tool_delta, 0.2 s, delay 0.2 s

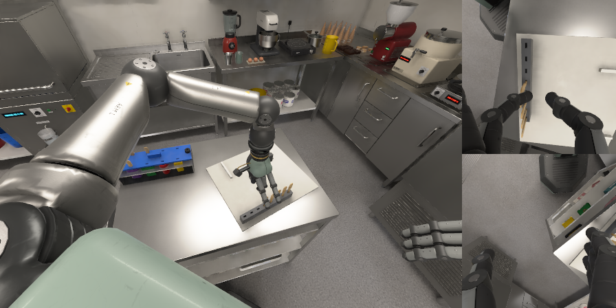R 413 381 81, 0 100 0, -90 0 43, 126, tips 0 -75 145, 23 74 147, 0 74 147, -23 74 147. L 93 580 383, 2 100 -7, -46 7 88, 18, tips 0 19 145, 23 -102 129, 0 -17 147, -23 -102 129. Base. Head 25 47. Camera 748, 0 74 68, 100 0 0

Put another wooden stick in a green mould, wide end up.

R500499500500500500500 L460452522500499497499t500501500i500500500m500500500r500500500 B500500500 E499500
